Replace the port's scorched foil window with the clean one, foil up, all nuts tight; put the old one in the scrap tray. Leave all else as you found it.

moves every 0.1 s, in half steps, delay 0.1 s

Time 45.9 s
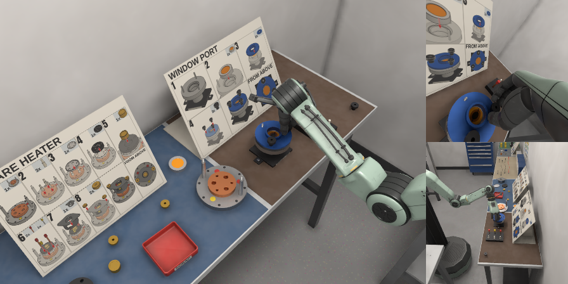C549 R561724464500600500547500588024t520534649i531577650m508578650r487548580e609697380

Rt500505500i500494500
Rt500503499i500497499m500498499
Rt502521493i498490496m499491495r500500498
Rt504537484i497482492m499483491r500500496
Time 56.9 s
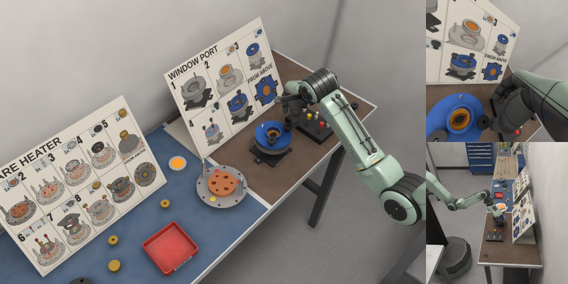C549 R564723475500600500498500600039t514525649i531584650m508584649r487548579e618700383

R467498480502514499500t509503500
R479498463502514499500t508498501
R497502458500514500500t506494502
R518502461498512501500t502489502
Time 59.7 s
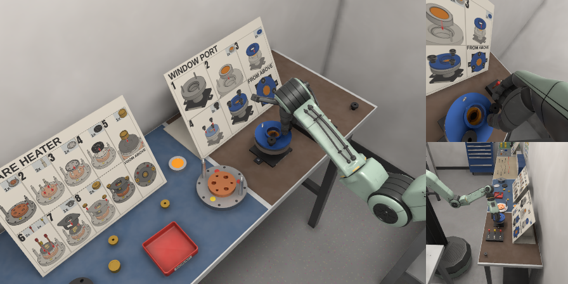C549 R563723465500600500544500590036t520529649i531584650m508584649r487548579e611698380

R526498539
R503500542500502500500t501508499
R480500539t505509499
R462500523t507507500
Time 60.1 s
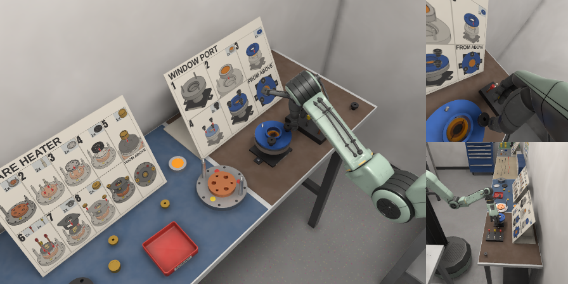C549 R569723471500600500544500590039t514525649i531584650m508584649r487548579e613697384

R453500503t509502500
R462500479
R478498466t501497501
R500498461t498496501
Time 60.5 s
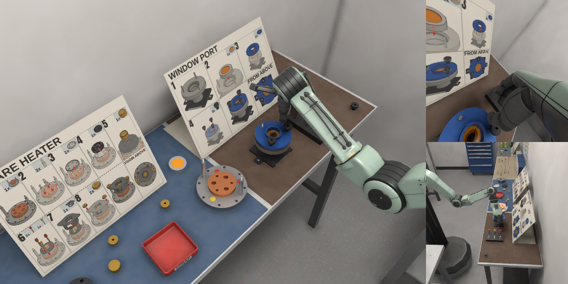C549 R561723473500600500545500589031t522533648i531584650m508584649r487548579e608694386

R518500466
R532500479t495496500
R542502497t493498500
R539500518t493502499
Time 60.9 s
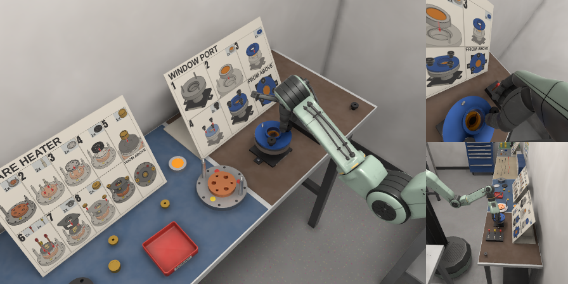C549 R563722466500600500545500589039t524526649i531584650m508584649r487548579e611698381

R527500536t495506499
R504500544t498508499
R481500541t502509499
R465498524t506507499
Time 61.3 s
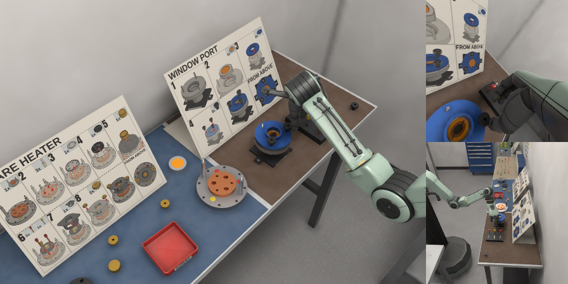C549 R569723471500600500545500589040t512525649i531584650m508584649r487548579e613697384

R456498504t509503500
R461500480t507498501
R473500464t506495502
R497500458t503492502
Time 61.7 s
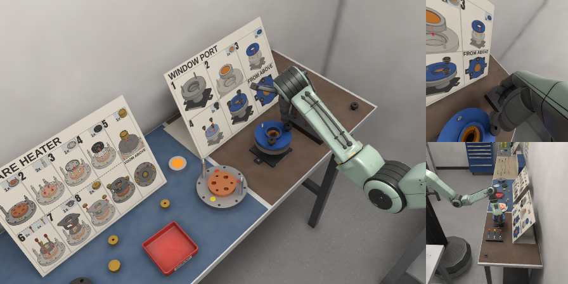C549 R561722473500600500545500589027t520537647i531584650m508584649r487548579e608694386

R519502463t499491502
R535500480t497493501
R543500498t494496500
R538500521t494501500
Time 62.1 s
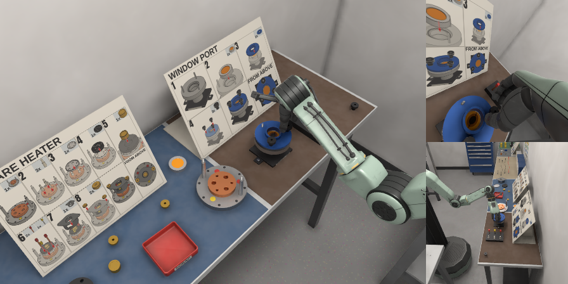C549 R563722466500600500545500589039t524525650i531584650m508584649r487548579e611698381

R524500535t495505499
R502500543t498508499
R481498541t502511499
R464498527t507510499
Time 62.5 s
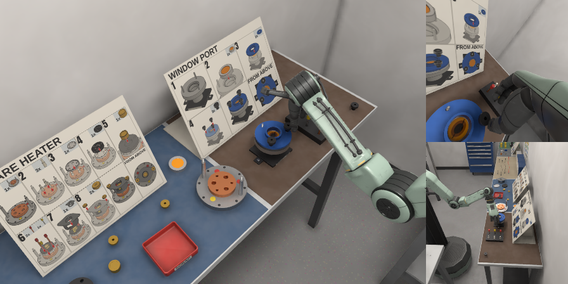C549 R569723471500600499544500590043t512521649i531584650m508584649r487548579e613697384

R455498507t510507500
R458498484t512500501
R470500463t507495502
R493500450t503494501
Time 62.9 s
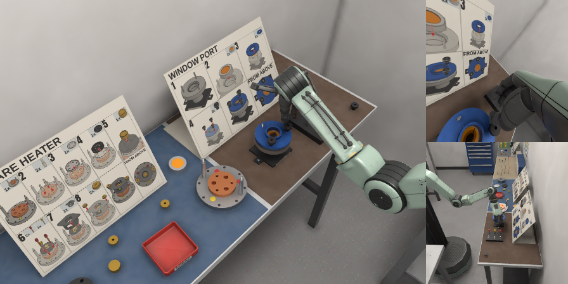C549 R561722473500600500545500590028t521536647i531584650m508584649r487548579e608694386

R509498452t501495501
R511498471t498496500
Rt496498500
hold
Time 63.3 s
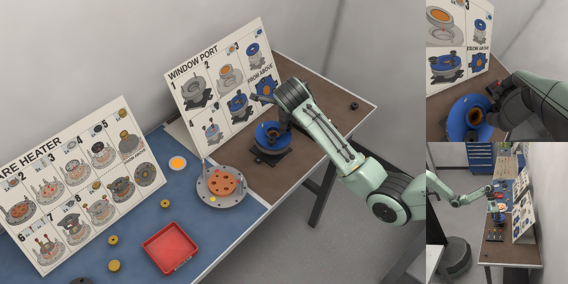C549 R561722464500600500545500589035t523529649i531584650m508584649r487548579e610698380

hold
R500502500t499501500i500498500m500499500
R501504497t500502500
Rt500508499i499496499m500497499r500500498
